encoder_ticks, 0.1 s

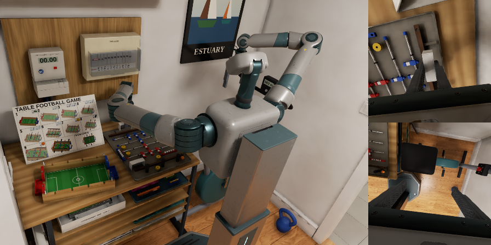R joints -15 130 22 117 127 -76 36, 462 -389 1249, 0 0 -100, 0 -100 0, 128. L joints 77 17 -85 53 79 -83 -58, 774 159 907, 1 0 -100, 100 -7 1, 26. Torso joints 790. Base. Camera -569 806 1903, 65 -54 -53, -57 -81 14
1883,3531,2298,3381,3488,1189,2452,128,2924,2240,1079,2653,2947,1107,1393,26,790,0,0,2048

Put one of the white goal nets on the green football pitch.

1883,3531,2298,3382,3488,1189,2453,128,2925,2371,1095,2861,2952,1071,1546,0,790,0,0,2048
